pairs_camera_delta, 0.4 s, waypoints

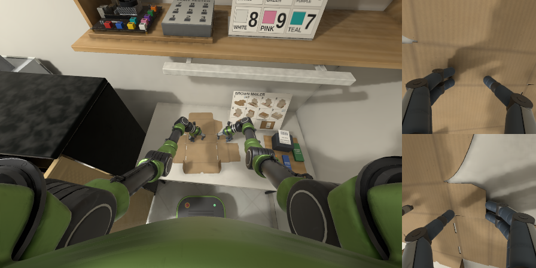R 170 36 1043, -27 48 83, 96 12 24, 56, tips 0 -36 145, 12 38 147, -12 38 147. L -26 40 1046, 13 49 86, 99 -8 -10, 52, tips 0 35 145, 12 -33 147, -12 -33 146. Base. Head 0 60. Camera 950, 0 -50 -87

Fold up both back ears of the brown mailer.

R: position x=-10 y=-12 z=-21 rotation rx=+0.0 ry=-0.4 rz=+0.2 grip=-14 thumb thumb_x=+0 thumb_y=+0 thumb_z=+0 index index_x=+0 index_y=-4 index_z=+0 middle middle_x=+0 middle_y=-4 middle_z=+0 | L: position x=+0 y=+3 z=+4 rotation rx=+0.0 ry=+0.7 rz=-0.2 grip=+4 thumb thumb_x=+0 thumb_y=+0 thumb_z=+0 index index_x=+0 index_y=-4 index_z=+1 middle middle_x=+0 middle_y=-4 middle_z=+1 | base forward=+0 left=+0 turn_left=+0.0
